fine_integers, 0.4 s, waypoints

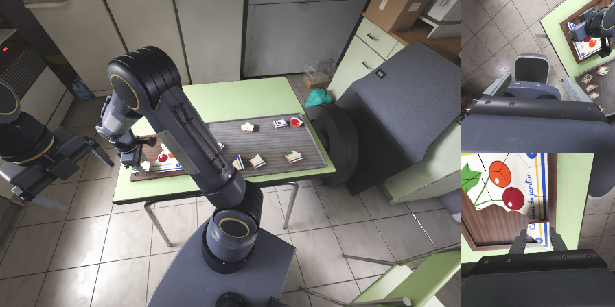R 499 -218 54, 0 0 -100, -62 79 0, 46. L 373 -58 318, 0 0 -100, 0 -100 0, 110. Base. Head -60 55. Camera 8 -63 686, 28 -49 -82, -87 -49 0
49890,-21787,5399,10281,-29661,-35,4603,37302,-5817,31770,-31405,1,15,11000,0,0,0,-10531,9675

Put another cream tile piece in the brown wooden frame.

49840,-21709,4490,10281,-29659,-36,3507,37314,-5822,31766,-31411,1,-2,11000,-3,0,0,-10517,9675
